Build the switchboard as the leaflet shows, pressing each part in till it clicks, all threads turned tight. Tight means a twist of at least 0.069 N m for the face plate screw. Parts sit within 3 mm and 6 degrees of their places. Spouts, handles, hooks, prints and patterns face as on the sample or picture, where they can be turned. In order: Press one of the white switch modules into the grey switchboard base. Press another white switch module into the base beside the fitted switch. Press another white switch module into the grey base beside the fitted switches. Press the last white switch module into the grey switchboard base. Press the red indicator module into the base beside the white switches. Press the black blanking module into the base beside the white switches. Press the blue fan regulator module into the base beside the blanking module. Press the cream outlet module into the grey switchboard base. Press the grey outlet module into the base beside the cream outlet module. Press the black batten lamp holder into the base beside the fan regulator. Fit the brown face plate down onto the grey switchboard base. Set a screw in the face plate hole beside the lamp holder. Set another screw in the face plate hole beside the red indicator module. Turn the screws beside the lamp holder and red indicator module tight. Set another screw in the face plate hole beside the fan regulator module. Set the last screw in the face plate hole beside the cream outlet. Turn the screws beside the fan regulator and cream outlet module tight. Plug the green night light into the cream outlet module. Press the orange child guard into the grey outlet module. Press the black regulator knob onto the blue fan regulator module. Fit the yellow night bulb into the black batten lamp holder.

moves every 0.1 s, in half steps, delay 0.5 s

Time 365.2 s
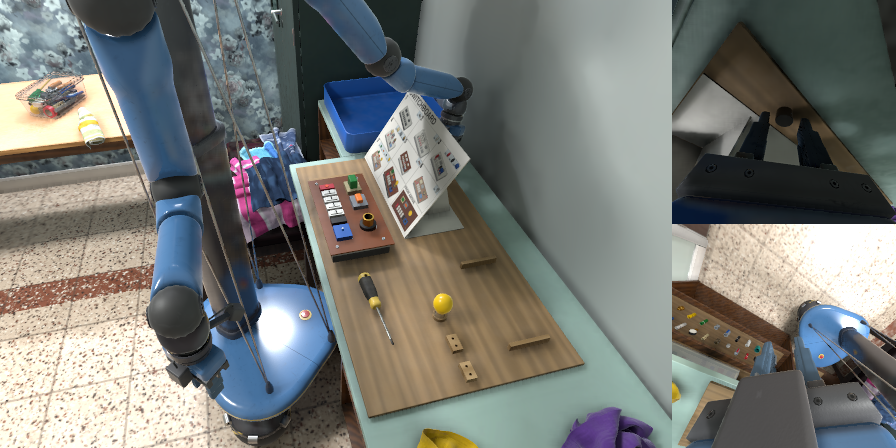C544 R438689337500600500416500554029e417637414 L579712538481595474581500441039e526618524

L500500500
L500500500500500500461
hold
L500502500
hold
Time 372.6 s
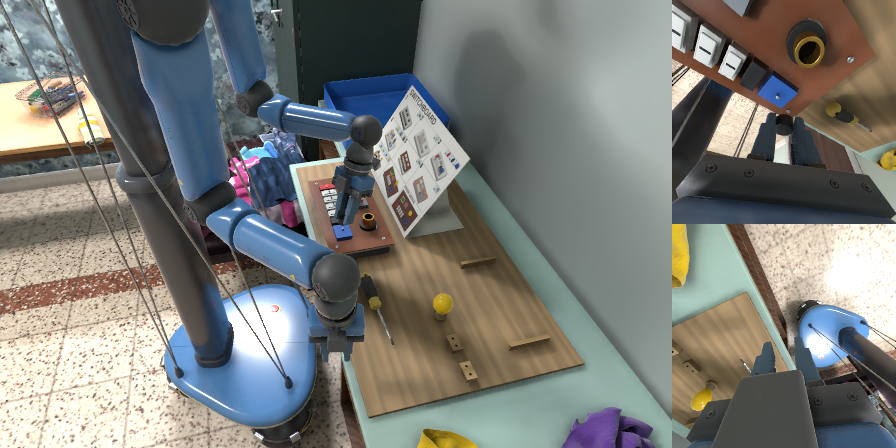C544 R498689354500600500400500495029e437637404 L500691448479593470569492428023e443636504

hold
hold
hold
hold
L503500484506498502500
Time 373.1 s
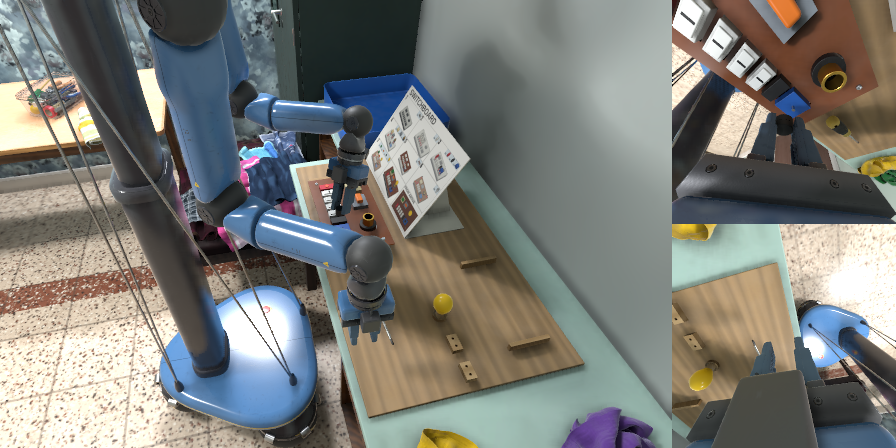C544 R510689362500600500402500481029e442637404 L499691456483593467579492439023e434636504

L508506471511494506500
L509520473511494506500
L509534480508496503500
L504528489504498501500
L501514498
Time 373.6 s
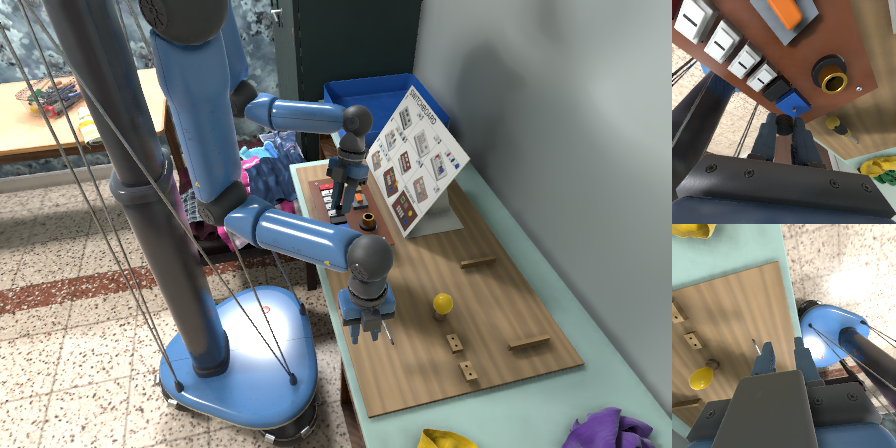C544 R510689362500600500402500481029e442637404 L499691456483593467579492439023e434636504

hold
hold
hold
hold
L502504501
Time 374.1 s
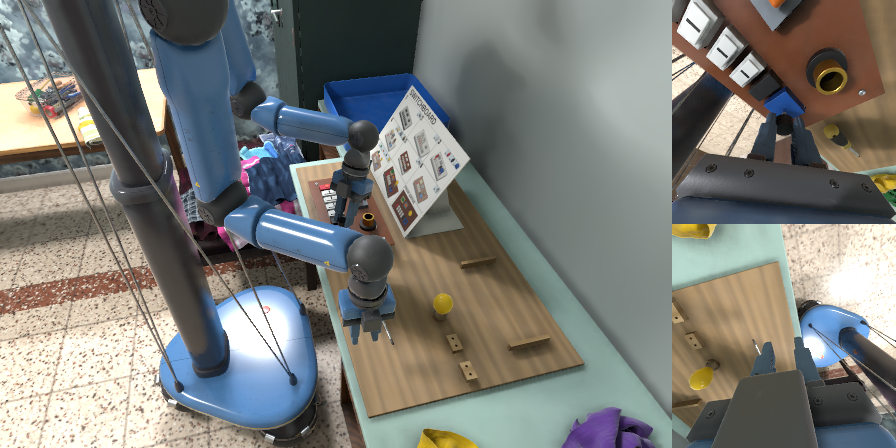C544 R510689362500600500402500481029e442637404 L501696450481595474581500441023e440635500

L502508501
L500512500
L500516500
L500516500
L500518500
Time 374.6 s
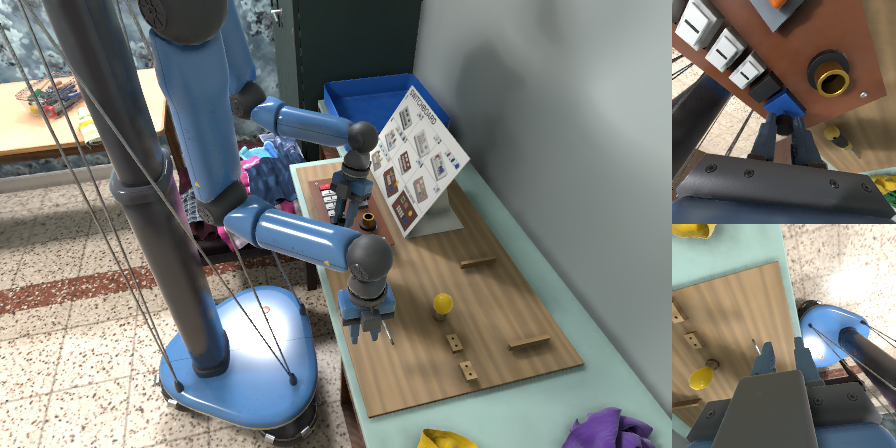C544 R510689362500600500402500481029e442637404 L501697451481595474581500441023e440635500

L500526500
L498532499
L497538497
L497530497
L499526497
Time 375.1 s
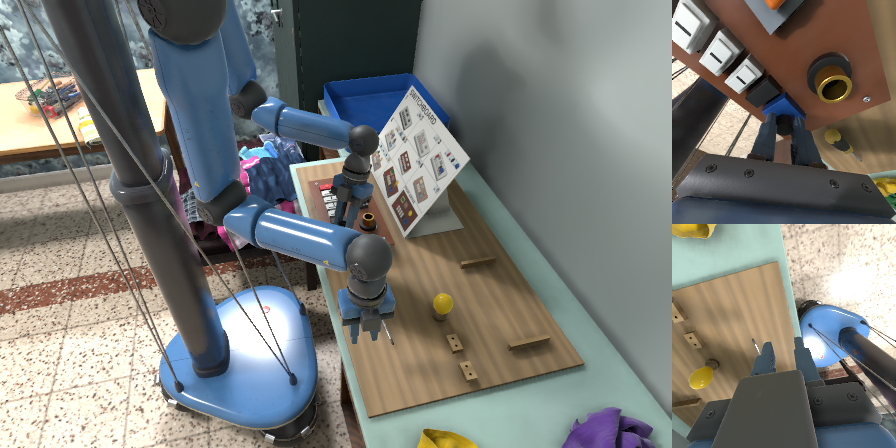C544 R509689362500600500402500481029e442637404 L501699451480594473581500441023e441635500

L499526497
hold
hold
L498516499
L500506500
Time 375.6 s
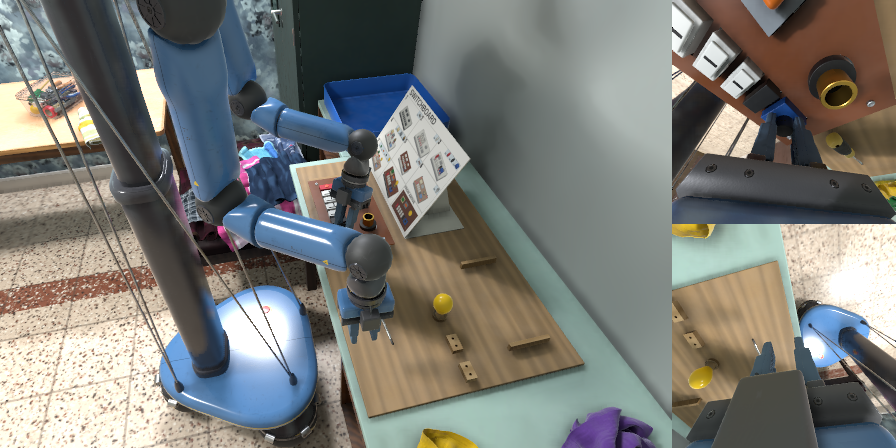C544 R509689363500600500402500481029e442637404 L501702451481594473581500441023e441635500

L500500500
L502496501
hold
hold
hold
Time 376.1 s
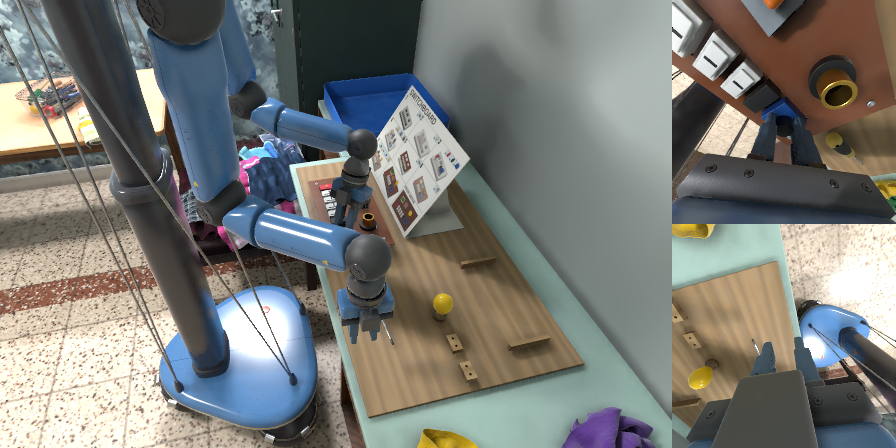C544 R509689362500600500402500481029e442637404 L501702451481595473581500441023e440635500

hold
hold
L500498500500500500514
L500500500
hold
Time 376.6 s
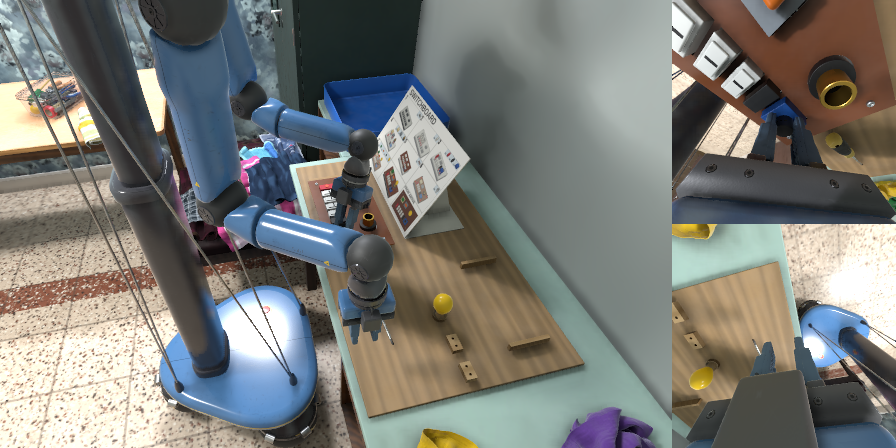C544 R510689362500600500402500481029e442637404 L501702451481594474581500441023e440635500

hold
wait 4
R510492508500498500529 L500484500
R524486516 L498464506501498498500
R542486527500496500500 L495454528503494499500
R557490538500494500500 L491452552506490500500
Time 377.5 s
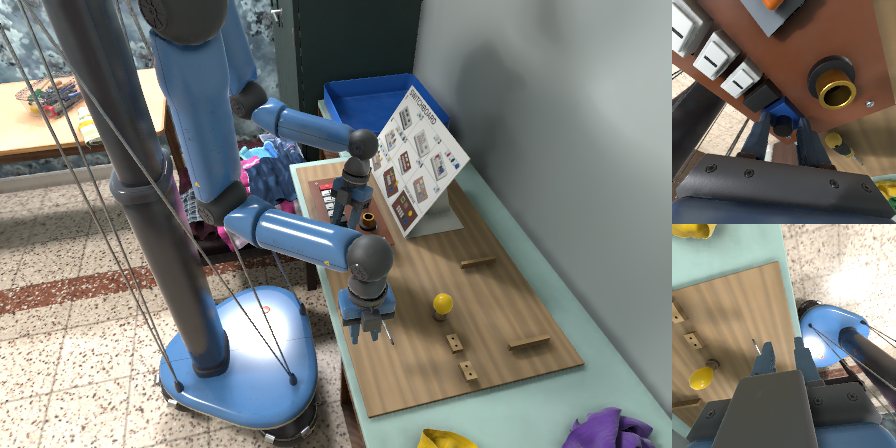C544 R510689362500600500402500481029e442637404 L501702451481594474581500441037e440635500

R571496547500492500500 L487464576508486501500
R578498551500492500500 L483480595510484501500
R580500552501492498500 L482490604511482499500
R581500553501490498500 L483496602511480499500
R580502552502490501500 L481498601513480500500
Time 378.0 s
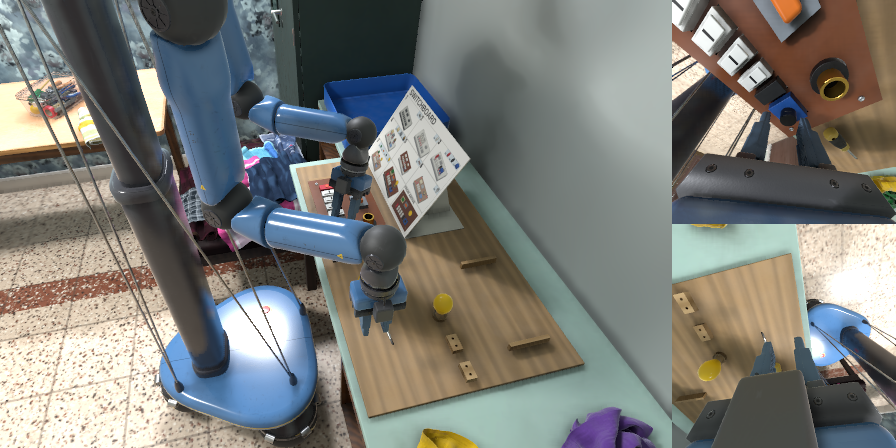C544 R517687367500600500402500479036e444637402 L500694455482595474583500444037e438636501

R578504551502492501500 L482496604513482498500
R575512548501492498500 L482496604511482497500
R568520542501492498500 L482498604511480497500
R547528530 L482498604511480497500
R526532517501498498500 L482498604511480497500
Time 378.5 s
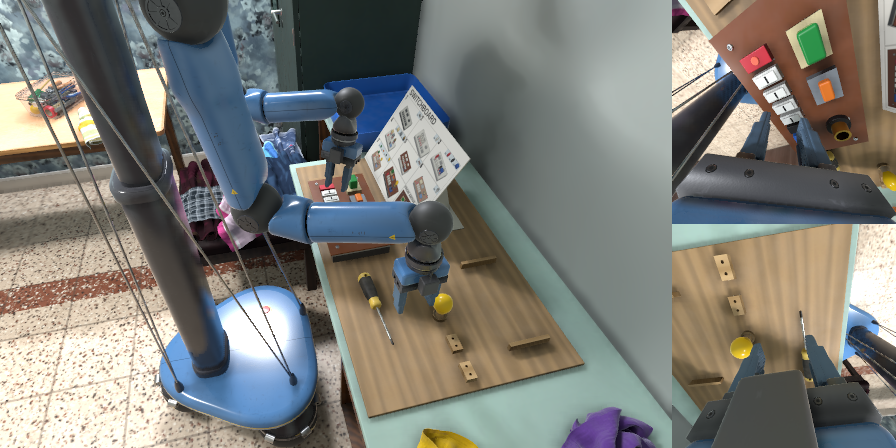C544 R539687381500600500404500471058e459636398 L496689481487597480591504459037e426637507

R510524508 L482496604509482497500
R501512503 L480496603509482497500
R500504500 L482496604511480497500
L484496604512480496500
L485498602510480495500
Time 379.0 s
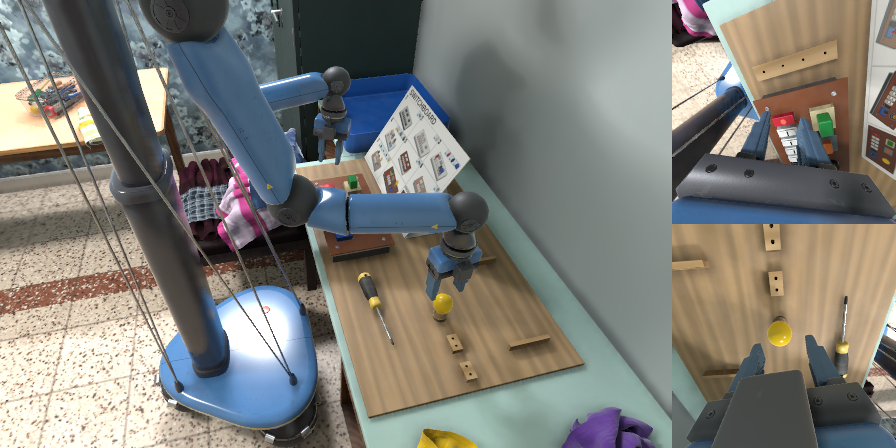C544 R556692392499600500406499465058e476632399 L491688510492599488597505478037e417637507

L485502596509482497500
L487508578507486498500
L491510558505490497500
L496510532505494497500
L498508512
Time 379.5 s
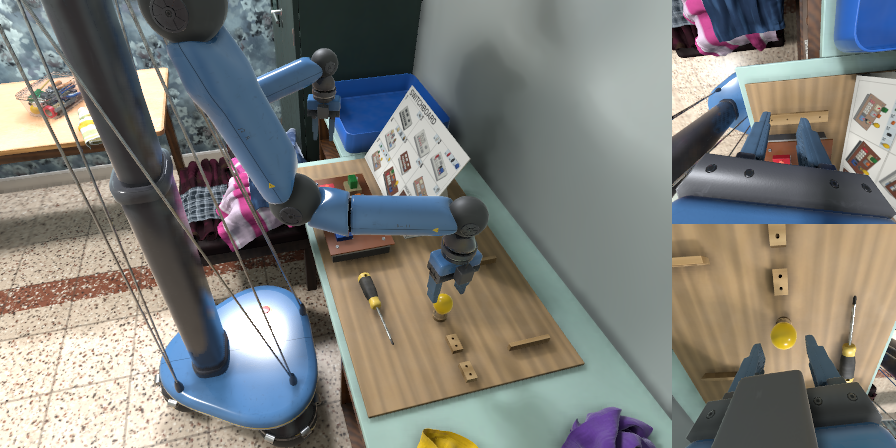C544 R557695393500600500406500465058e477631399 L486687538498600495600502497037e417636504

hold
hold
R500512500 L500500500
R500524500
R500528500
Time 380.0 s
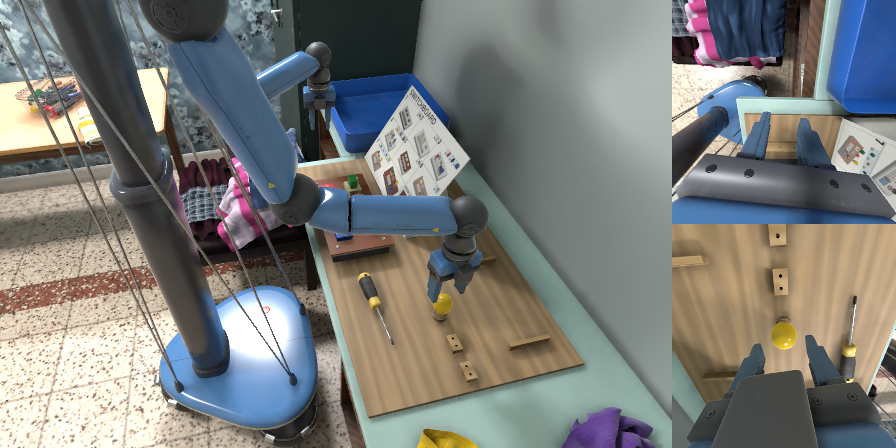C544 R557695393500600500406500465058e477631399 L484689554500600500600500507037e421637505

R500530500
R500530500 L500500500
R500528500
R500520500
R500512500
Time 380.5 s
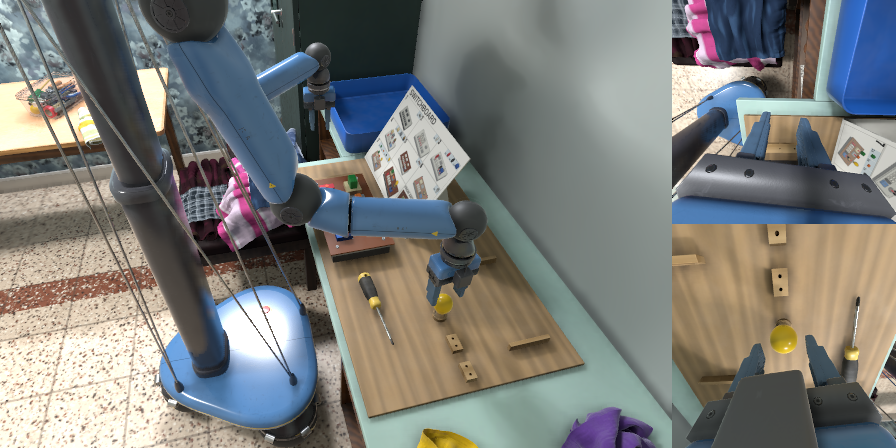C544 R557699393500600500406500465058e477631399 L484689554500600500600500507037e421637505

hold
hold
R500500500500500500494
hold
hold
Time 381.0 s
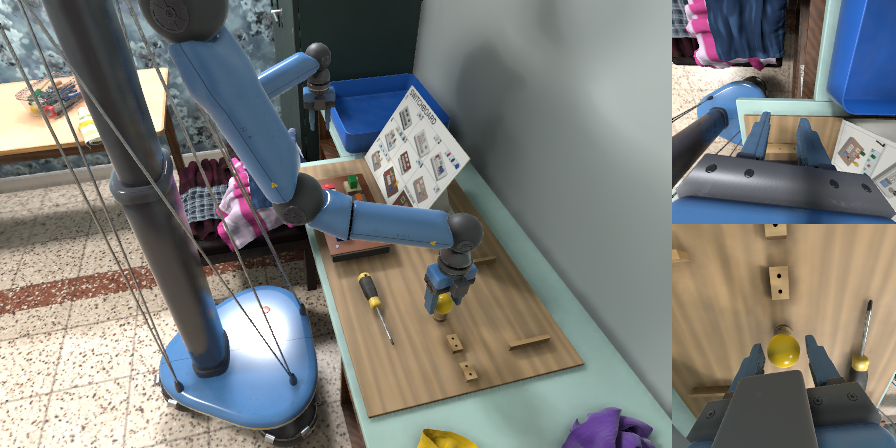C544 R557706393500600500406500465058e478631399 L484689554500600500600500507037e421637505

R500500500500500500494
hold
R500498500500500500494
hold
R500500500500500500494
hold
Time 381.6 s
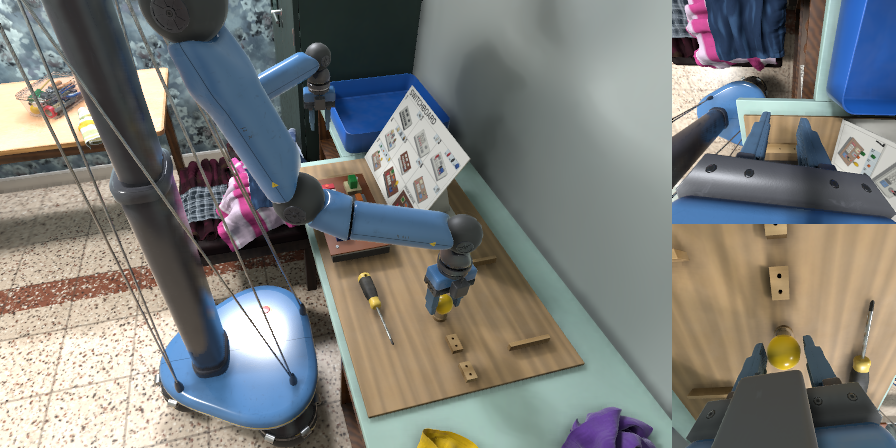C544 R557706393500600500406500465052e479631399 L484689554500600500600500507037e421637505

hold
hold
hold
R500482500
R497464503
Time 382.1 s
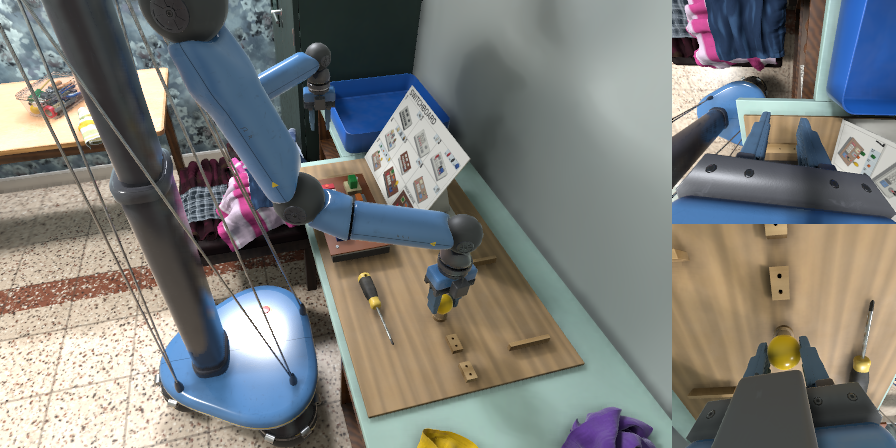C544 R557706393500600500406500465042e479631399 L484689554500600500600500507037e421637505

R488450517
R477444537
R463452559
R454466575
R449476582
R448482586
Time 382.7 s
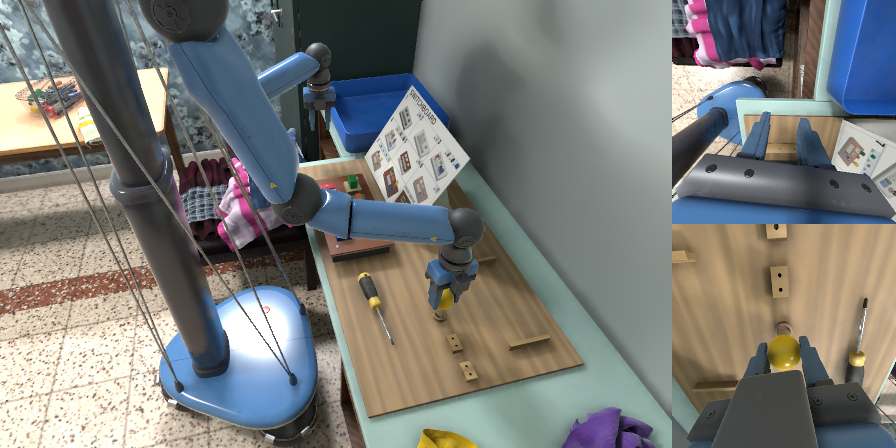C544 R556701393500600500406500465042e478631399 L484689554500600500600500507037e421637505

R450486587
R451486585
R449486584
R449486584
R449486584
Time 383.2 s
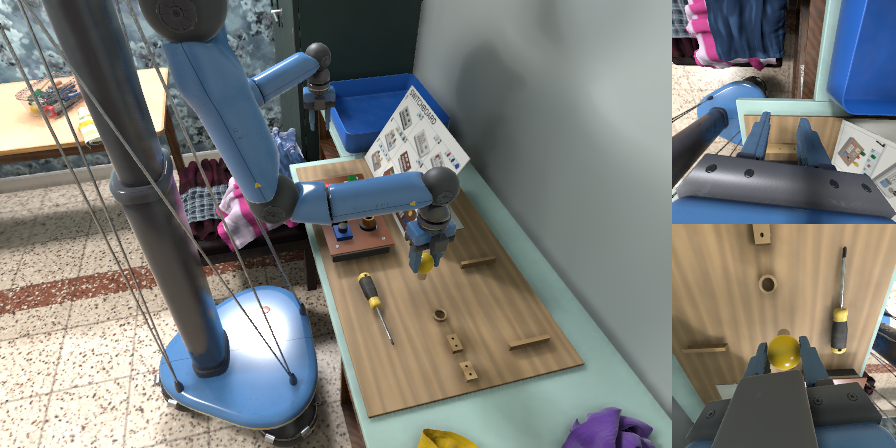C544 R545690412501600500406500465042e466634403 L484689554500600500600500507037e421637505

R451484585
R451486583
R453492577
R462498563
R473504548
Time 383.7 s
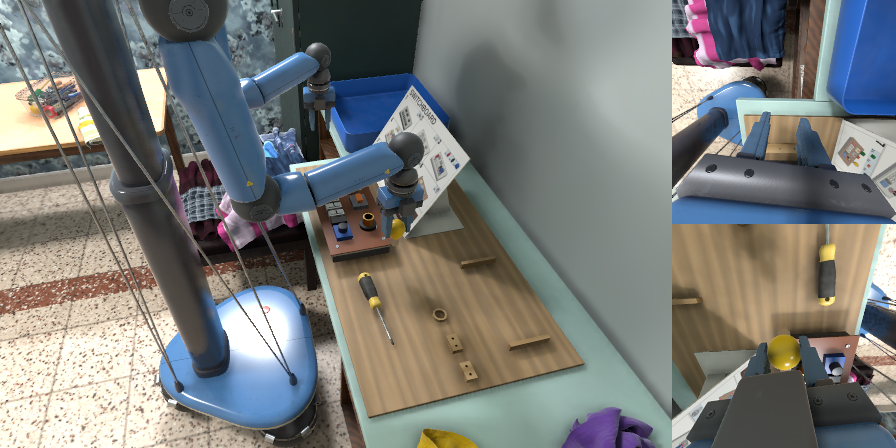C544 R530686438500600500406500465042e456636406 L484689554500600500600500507037e421637505

R487506527
R495506509
hold
hold
R500500500
